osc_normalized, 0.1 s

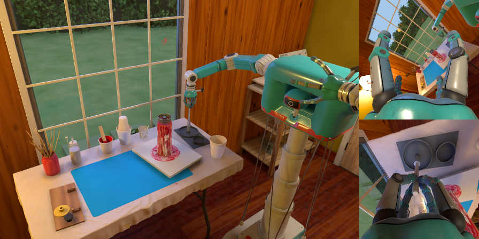R 217 -681 223, -2 1 -100, 86 52 -1, 7, tips 0 -14 123, 5 0 123, 0 6 123, -14 0 122. L 430 200 756, -13 -99 -11, -98 14 -14, 126, tips 0 73 123, 73 0 123, 0 -73 123, -73 0 123. Base. Camera 1298 661 1101, -52 -70 -50, -81 58 3

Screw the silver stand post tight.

[0.000, 0.000, 0.000, -0.007, 0.004, -0.313, 1.00, 0.000, 0.000, 0.000, 0.000, 0.000, 0.000, 0.000, 0.000, 0.000, 0.000, 0.000, 0.000, 0.000, 0.000, 0.000, 0.000, 0.000, 0.000, -1.00, 0.000, 0.000, 0.000, 0.000, 0.000, 0.000, 0.000, 0.000, 0.000, 0.000, 0.000, 0.000, 0.000, 0.000, 0.000]
